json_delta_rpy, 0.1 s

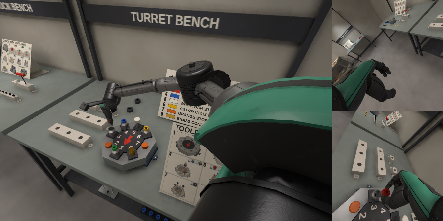R 631 -352 164, -1 0 -100, 96 -27 -1, 10, tips 16 28 125, 16 62 125, 7 45 62, -10 43 56, -22 42 51. L 456 407 447, -1 0 -100, -100 -1 1, 43, tips 15 -17 125, 24 -76 125, 6 -76 125, -10 -41 66, -22 -39 59. Base. Head -51 38. Camera 57 -66 680, 49 -61 -62, -78 -63 0

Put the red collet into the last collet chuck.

{"right": {"grip": 0.00}}
